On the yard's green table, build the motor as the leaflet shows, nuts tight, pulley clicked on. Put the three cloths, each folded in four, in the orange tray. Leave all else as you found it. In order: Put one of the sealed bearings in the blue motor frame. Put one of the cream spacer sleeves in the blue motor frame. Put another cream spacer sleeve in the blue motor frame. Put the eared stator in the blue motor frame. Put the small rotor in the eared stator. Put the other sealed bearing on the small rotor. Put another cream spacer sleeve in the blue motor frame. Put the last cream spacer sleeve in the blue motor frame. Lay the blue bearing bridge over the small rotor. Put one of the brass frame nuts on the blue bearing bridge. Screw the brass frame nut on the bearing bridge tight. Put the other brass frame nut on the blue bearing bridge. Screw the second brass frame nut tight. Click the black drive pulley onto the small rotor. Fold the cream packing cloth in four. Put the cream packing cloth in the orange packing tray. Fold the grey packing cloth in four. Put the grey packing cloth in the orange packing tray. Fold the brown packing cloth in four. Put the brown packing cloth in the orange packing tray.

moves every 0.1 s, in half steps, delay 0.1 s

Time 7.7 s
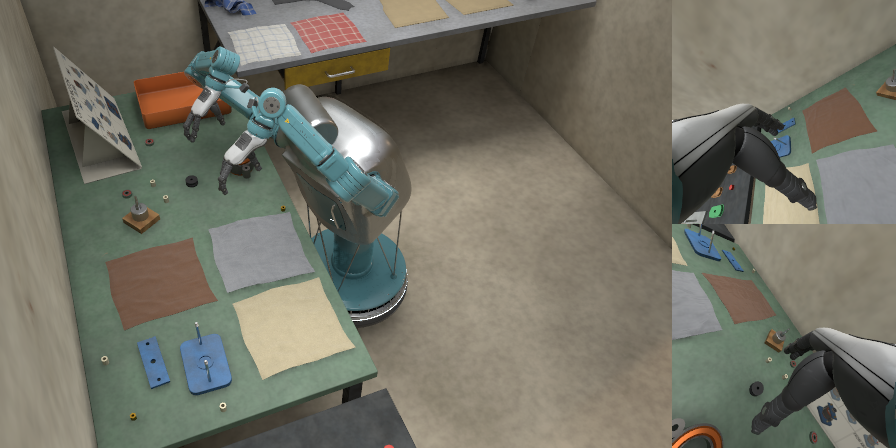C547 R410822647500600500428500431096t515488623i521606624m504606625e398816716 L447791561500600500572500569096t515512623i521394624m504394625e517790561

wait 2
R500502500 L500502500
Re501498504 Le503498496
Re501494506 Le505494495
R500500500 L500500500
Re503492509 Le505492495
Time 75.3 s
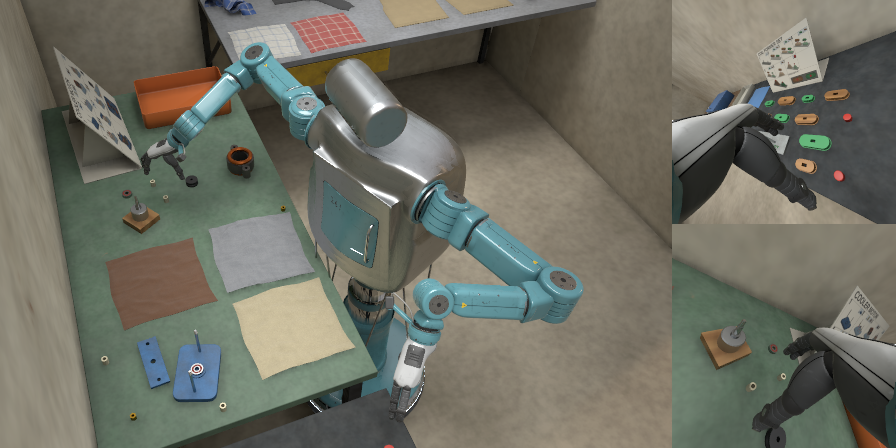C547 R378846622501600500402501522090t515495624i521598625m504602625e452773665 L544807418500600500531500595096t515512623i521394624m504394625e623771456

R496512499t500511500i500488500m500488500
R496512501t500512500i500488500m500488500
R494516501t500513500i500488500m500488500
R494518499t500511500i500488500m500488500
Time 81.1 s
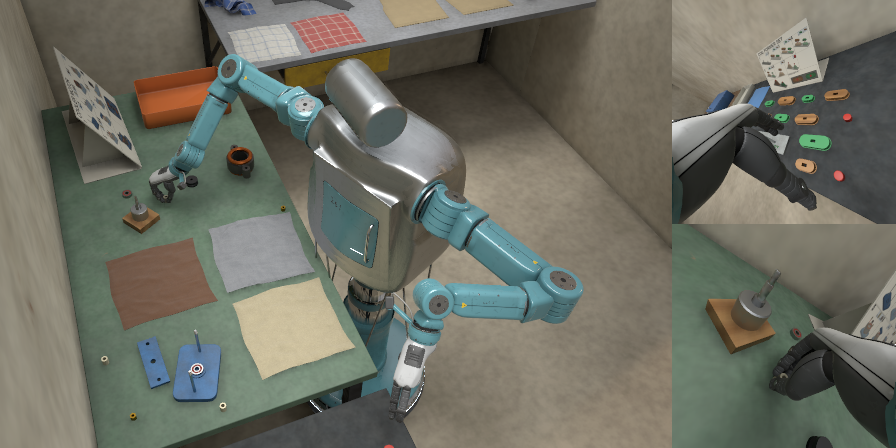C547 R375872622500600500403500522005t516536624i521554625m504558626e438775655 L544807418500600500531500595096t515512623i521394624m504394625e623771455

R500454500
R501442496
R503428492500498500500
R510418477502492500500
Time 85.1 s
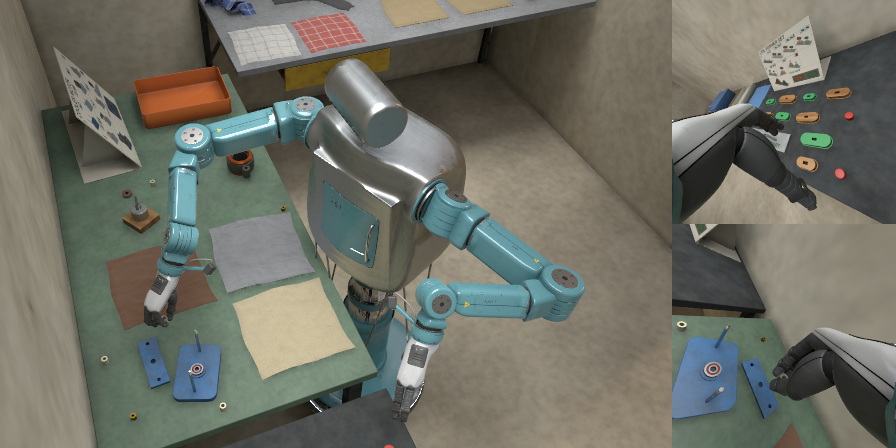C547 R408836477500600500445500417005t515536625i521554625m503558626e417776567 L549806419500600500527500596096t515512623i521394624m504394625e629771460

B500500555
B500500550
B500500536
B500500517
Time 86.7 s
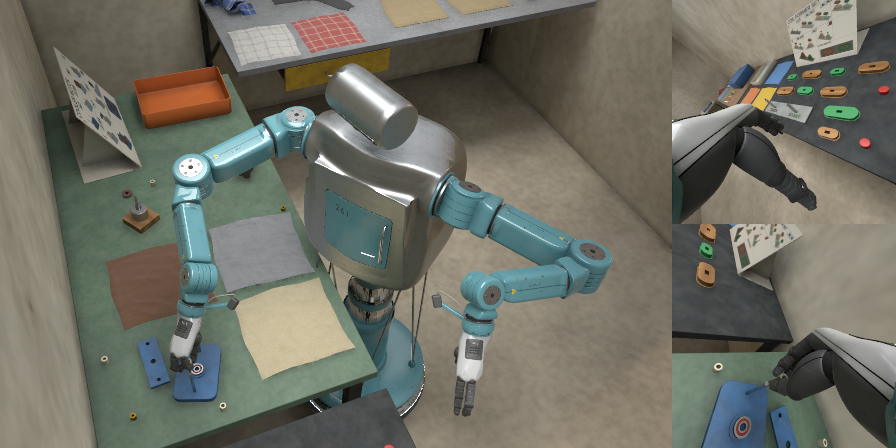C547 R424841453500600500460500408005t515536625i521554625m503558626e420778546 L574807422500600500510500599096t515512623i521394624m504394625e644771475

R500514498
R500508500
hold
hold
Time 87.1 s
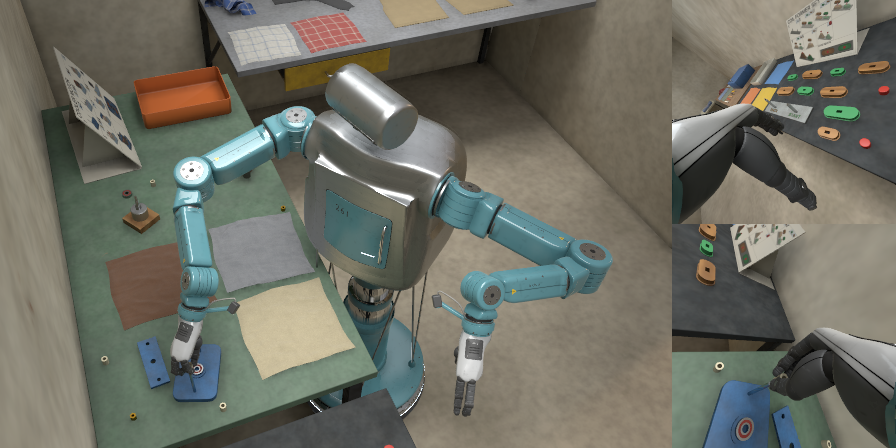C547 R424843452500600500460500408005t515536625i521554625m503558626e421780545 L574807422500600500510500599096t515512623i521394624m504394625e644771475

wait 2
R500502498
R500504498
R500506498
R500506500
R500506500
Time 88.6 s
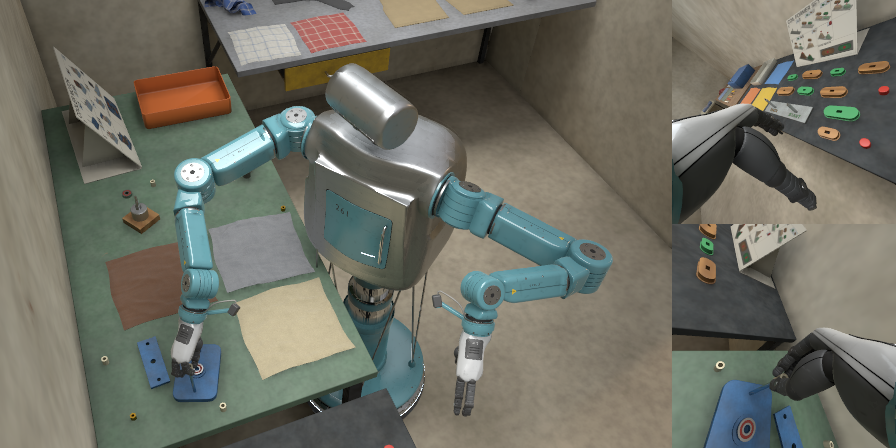C547 R424845452500600500460500408005t515536624i521554625m504558625e421781545 L574807422500600500510500599096t515512623i521394624m504394625e644771475

hold
hold
Rt498507498i500499500
hold
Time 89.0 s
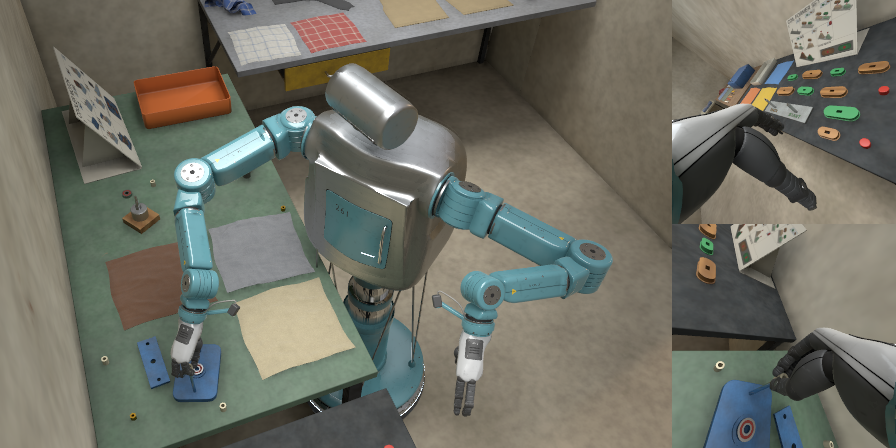C547 R424845452500600500460500408005t515536624i521554625m504559626e421781545 L574807422500600500510500599096t515512623i521394624m504394625e644771475

hold
R502502500m500493497
hold
hold
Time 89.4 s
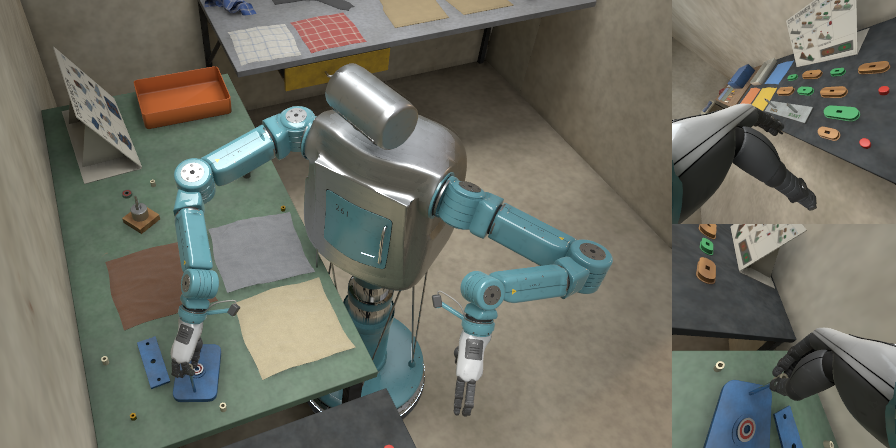C547 R425845452500600500460500408005t515536625i521554625m504558626e421781545 L574807422500600500510500599096t515512623i521394624m504394625e644771475

hold
R502502498t499508497i499498499m501493497
Rt499510497i499497499
Rm501492497
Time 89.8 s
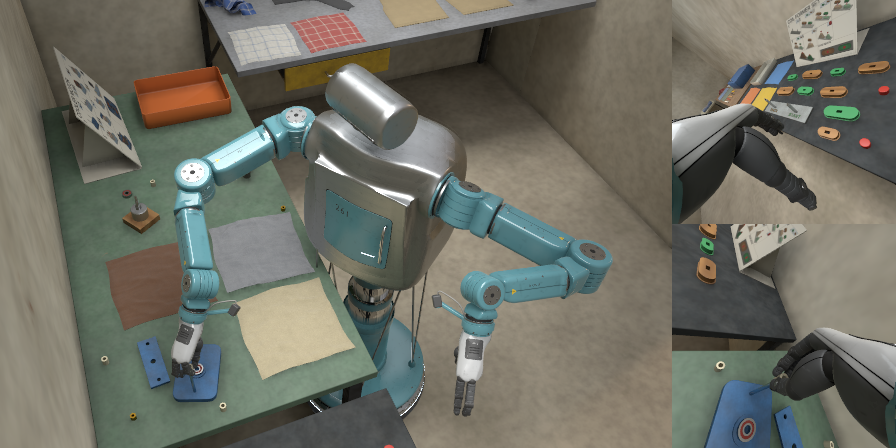C547 R425845452500600500460500408005t515536624i521554625m503558625e421781545 L574807422500600500510500599096t515512623i521394624m504394625e644771475

Ri500497499
Rm501493497
hold
hold
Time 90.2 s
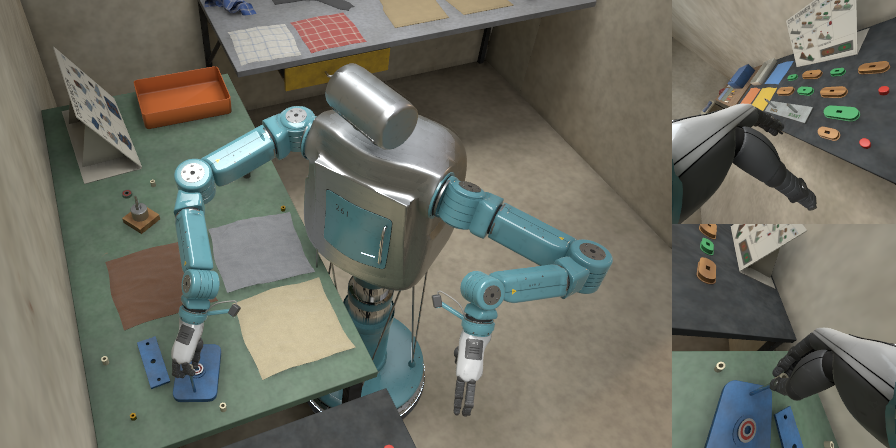C547 R425845452500600500460500408004t515536624i521553625m504559626e421781545 L574807422500600500510500599096t515512623i521394624m504394625e644771475

Rt499513495i499496498m501491496
R500502500t499515495i499494498m501490496
R500504500
hold
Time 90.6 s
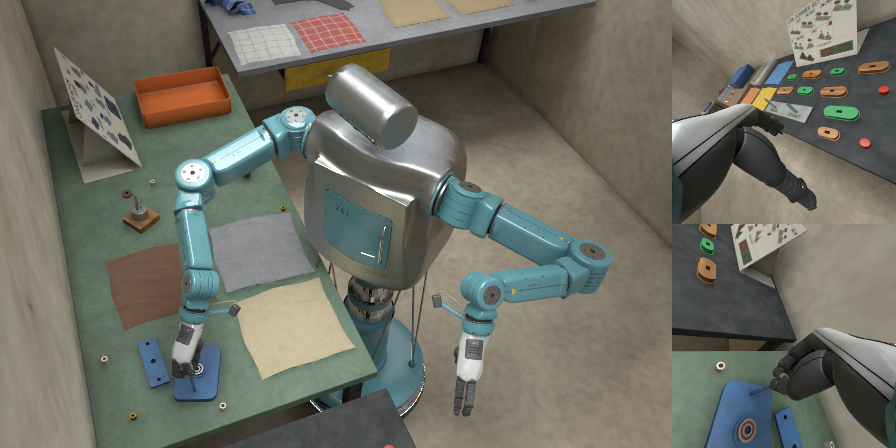C547 R425845452500600500460500408004t515537624i520553625m504559626e421781545 L574807422500600500510500599096t515512623i521394624m504394625e644771475

hold
hold
R502500500t499511496i500497498
R502502500t499510497i500498499m501490496
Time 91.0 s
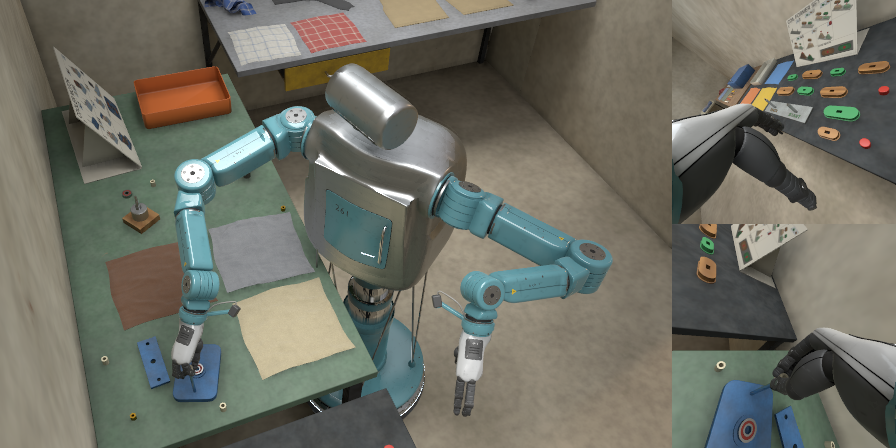C547 R425846452500600500460500408004t515537624i520553625m504559626e421781545 L574807422500600500510500599096t515512623i521394624m504394625e644771475

R500504500t499512496i500497498m501490495
R500504500t499514495i500495498m500489495
R502504500m500489495
Rt499510497i500498500m500491496
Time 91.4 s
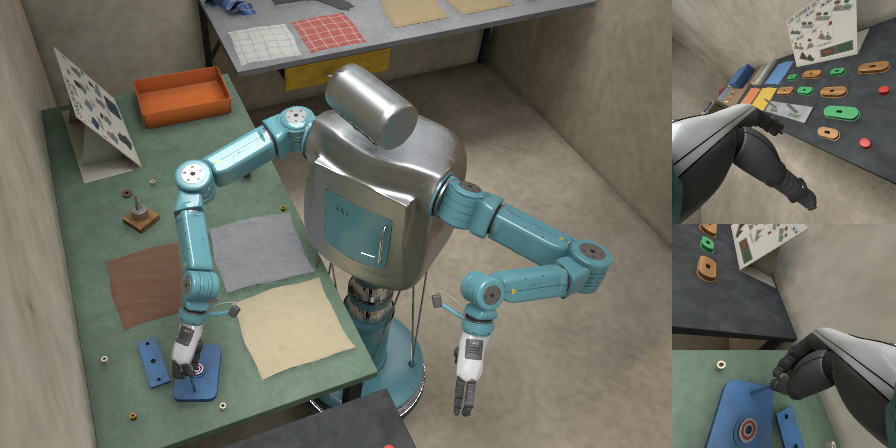C547 R425846452500600500460500408003t515537624i521552624m503559626e422782545 L574807422500600500510500599096t515512623i521394624m504394625e644771475

R502502500m501490496
R502504500t499512496i499497499m501489495
Rt499514495i499496498
Ri499495498
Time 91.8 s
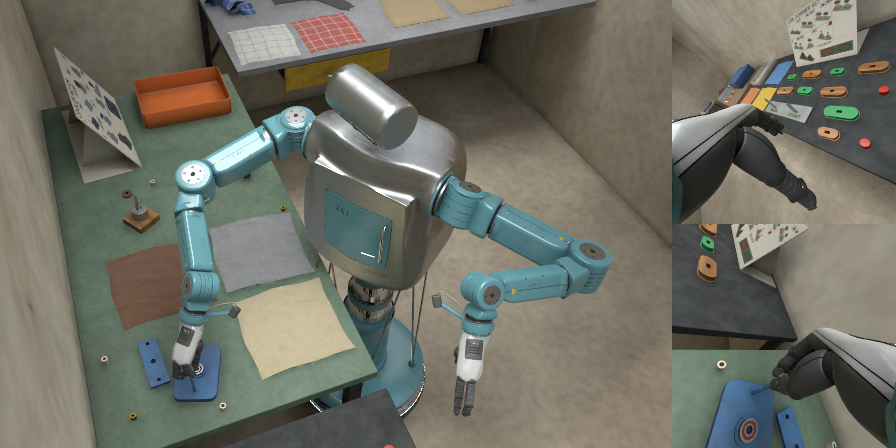C547 R425847452500600500460500408003t515537624i521553625m503559626e422782545 L574807422500600500510500599096t515512623i521394624m504394625e644771475

R500502500i500496498m501488494
R500504500
hold
Rt499509497i500499500m502491496
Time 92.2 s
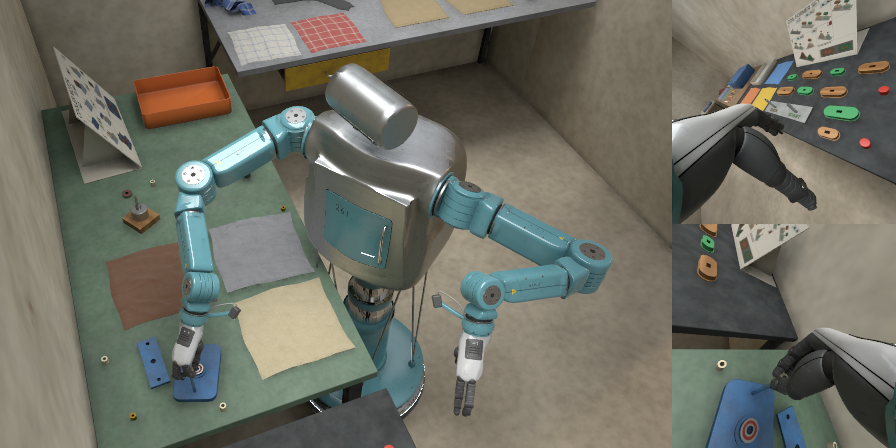C547 R425847452500600500460500408003t515537624i521552624m503559626e422782545 L574807422500600500510500599096t515512623i521394624m504394625e644771475

R502502500
R502504500t499510497m501490496
R502504500t499512496i499497499
R502504500t499514495i499496498m501489495
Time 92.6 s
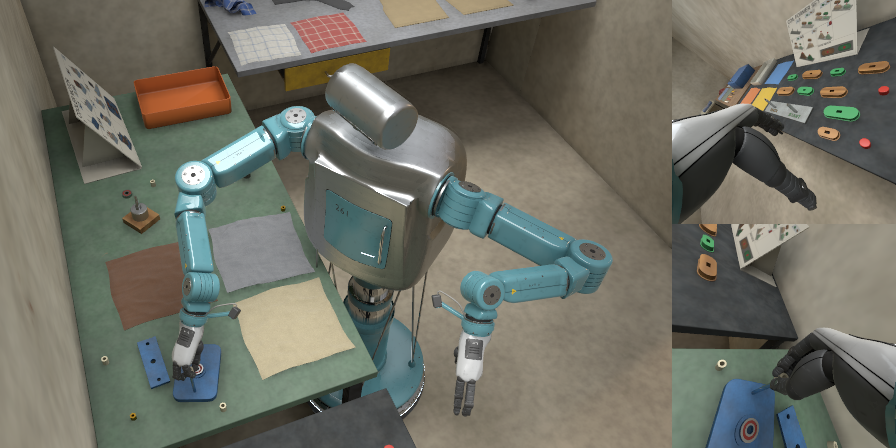C547 R425848452500600500460500408004t515537624i521553625m503559626e422783545 L574807422500600500510500599096t515512623i521394624m504394625e644771475

Rt499514495m501488494
R500504500
hold
Ri500497499
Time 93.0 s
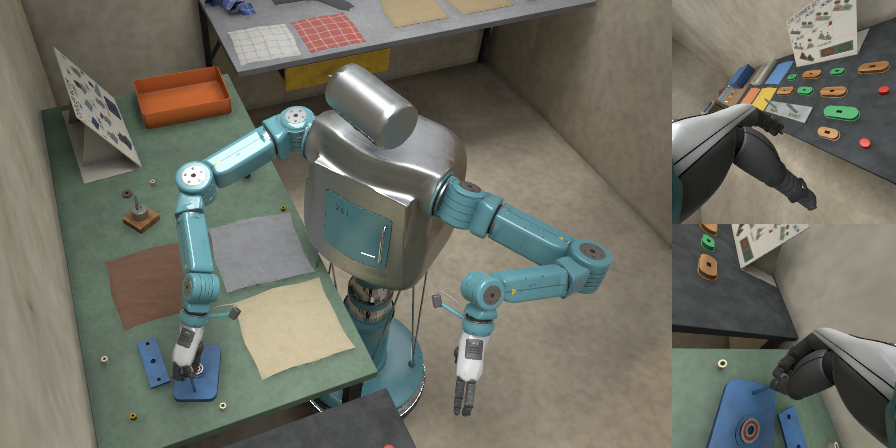C547 R425848452500600500460500408003t515537624i521552624m503559626e422783545 L574807422500600500510500599096t515512623i521394624m504394625e644771475

R500502500t499509497i500499500m502490496
hold
R500504500
R502504500
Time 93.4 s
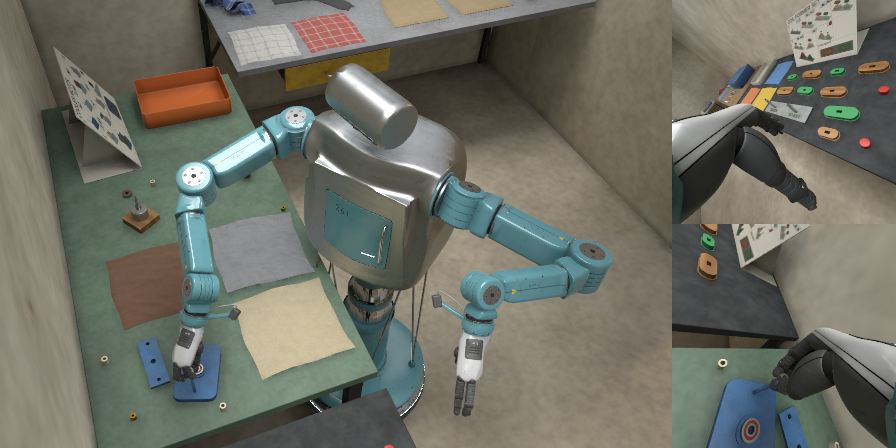C547 R425849452500600500460500408004t515537624i521553625m505559626e422783544 L574807422500600500510500599096t515512623i521394624m504394625e644771475

R502504500
Rt499511496i500498499
R502504500t499513496i500497499m500489495
Rt499514495i500496499
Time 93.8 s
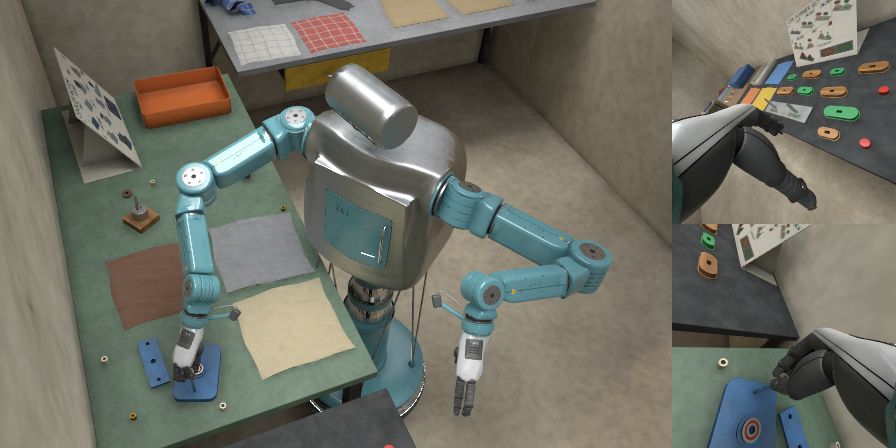C547 R425850452500600500460500408004t515537624i521552624m504559626e422784544 L574807422500600500510500599096t515512623i521394624m504394625e644771475

Rm500488494
R500502500i499496498
hold
Ri499497498
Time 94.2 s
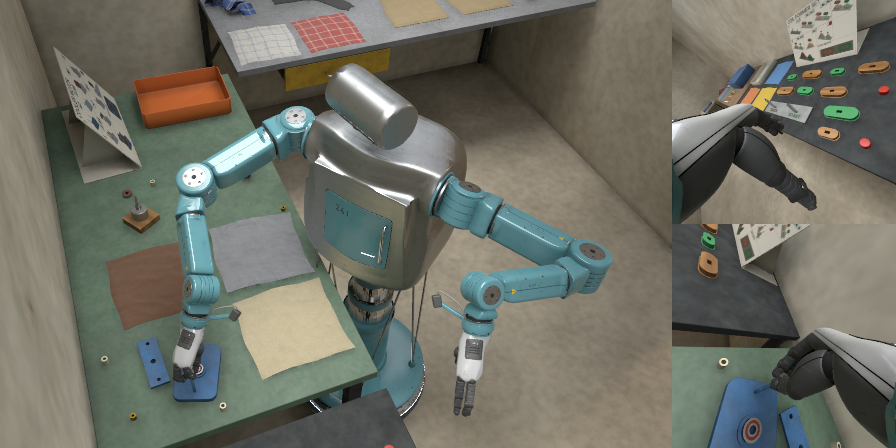C547 R425850452500600500460500408003t515538624i521552624m503559626e422784544 L574807422500600500510500599096t515512623i521394624m504394625e644771475

R500502500t499509497i500499500m501490496
hold
R500504500
R500504500
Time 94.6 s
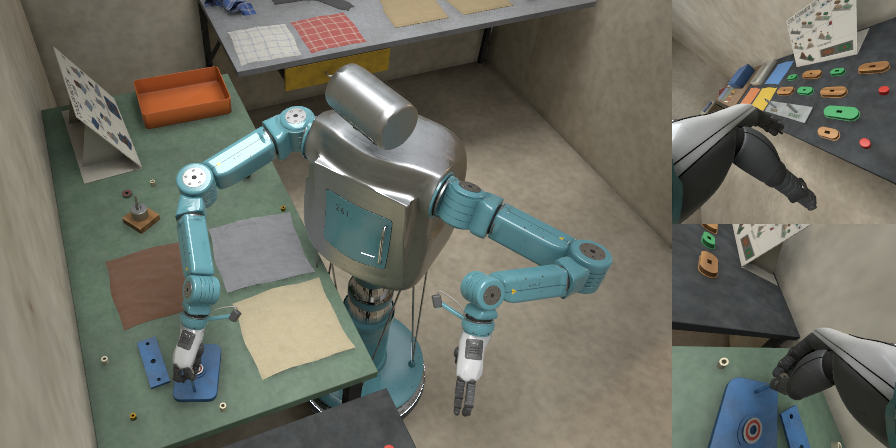C547 R425850452500600500460500408003t515537624i521553625m503559626e422784544 L574807422500600500510500599096t515512623i521394624m504394625e644771475

R500504500
hold
R500504500
hold
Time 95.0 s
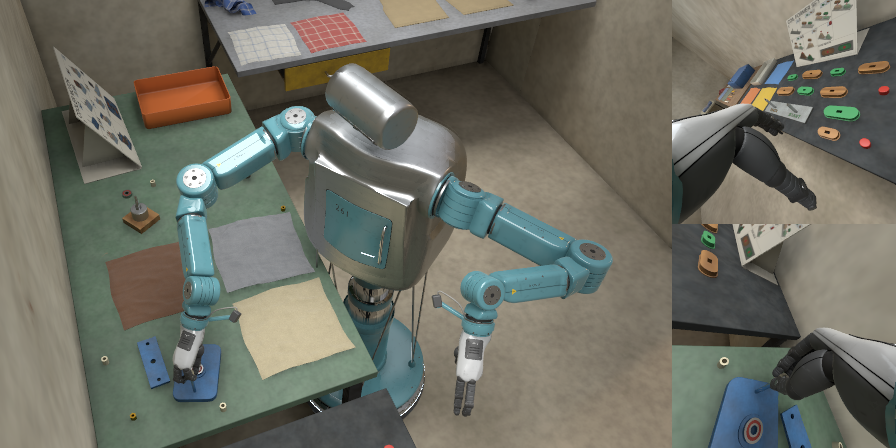C547 R425851452500600500460500408003t515537624i521553625m503559626e422785544 L574807422500600500510500599096t515512623i521394624m504394625e644771475

R500504502
R500504502
R500504500
R502504500
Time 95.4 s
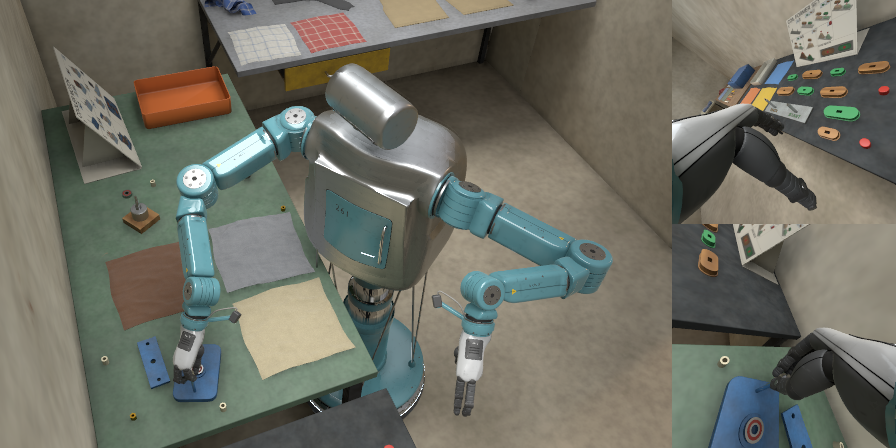C547 R425852452500600500460500408003t515537624i521553625m503559626e422785544 L574807422500600500510500599096t515512623i521394624m504394625e644771475

R502504500
R500504500
R500504500
R502504500
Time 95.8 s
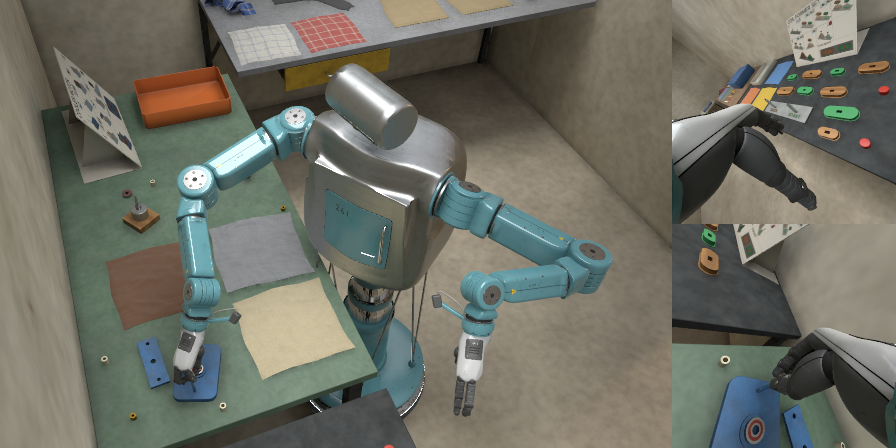C547 R425853452500600500460500408003t515537624i521553625m503559626e423785544 L574807422500600500510500599096t515512623i521394624m504394625e644771475

R500504500
R500504500
R500504500
R500504500
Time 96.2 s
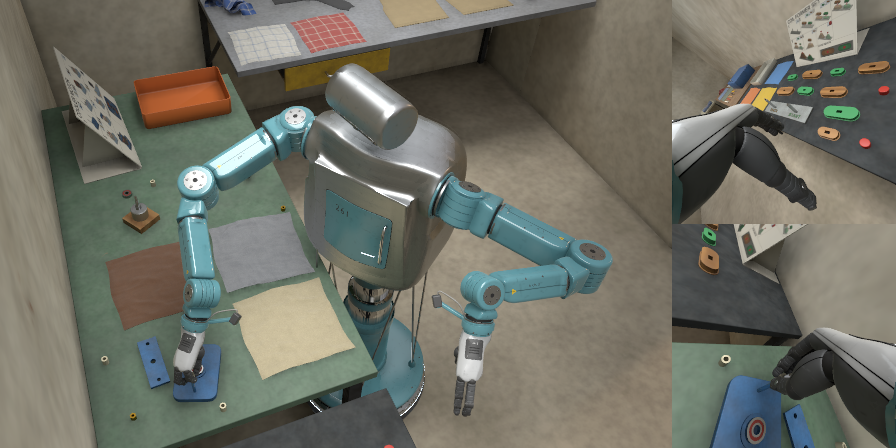C547 R425854452500600500460500408003t515537624i521553625m503559626e423786544 L574807422500600500510500599096t515512623i521394624m504394625e644771475

hold
R500502500
R502504500
hold
